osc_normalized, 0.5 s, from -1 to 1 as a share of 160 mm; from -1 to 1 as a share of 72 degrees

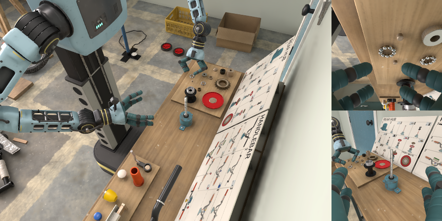R 320 -132 174, 63 76 -17, 77 -64 -1, 112, tips 19 -66 131, 19 66 131, -19 66 131, -19 -66 131. L 350 228 43, 0 -55 -84, 100 1 0, 35, tips 19 26 110, 19 -26 110, -19 -26 110, -19 26 110. Base. Camera 706 -572 905, -33 51 -80, 88 48 -7

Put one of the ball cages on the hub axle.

[0.000, 0.000, 0.000, 0.000, 0.000, 0.000, -1.00, 0.000, 0.000, 0.000, 0.000, 0.000, 0.000, 0.000, 0.000, 0.000, 0.000, 0.000, 0.000, 0.003, -0.030, -0.070, 0.000, 0.000, 0.000, 0.37, 0.000, 0.000, 0.000, 0.000, 0.000, 0.000, 0.000, 0.000, 0.000, 0.000, 0.000, 0.000, 0.000, 0.000, 0.000]
